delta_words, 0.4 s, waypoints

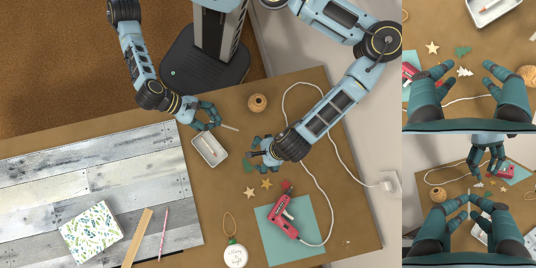R 39 926 198, 83 50 -24, -27 0 -96, 0, tips 19 -6 130, 19 7 131, -19 9 132, -19 -10 132. L 190 972 94, -18 98 -2, -15 0 99, 48, tips 19 31 131, 19 -33 131, -19 -34 131, -19 34 131. Camera 1085, 0 99 17, 100 0 0

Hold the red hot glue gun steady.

R right 0t500501500i500497499m500493498r500507498 L right 63 down 28 near 91 ccw 31 close 3t500500500i500502500m500502500r500497500
